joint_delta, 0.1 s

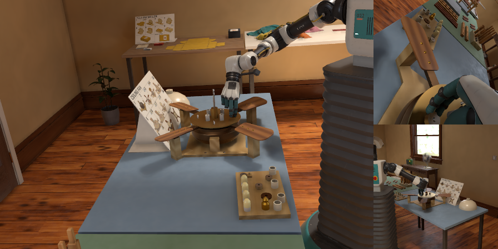R joints -14 63 111 72 -49 -29, 403 -400 892, 9 -6 -99, 76 65 2, 15, tips 13 31 124, 24 59 126, 7 64 126, -10 42 56, -22 42 51. Torso joints 400. Base. Camera 1518 795 1524, -54 -75 -38, -79 61 -9

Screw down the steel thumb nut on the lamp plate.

R471484530365523678485t508530488i497485494m498483492r500500500l500500500 B500500500
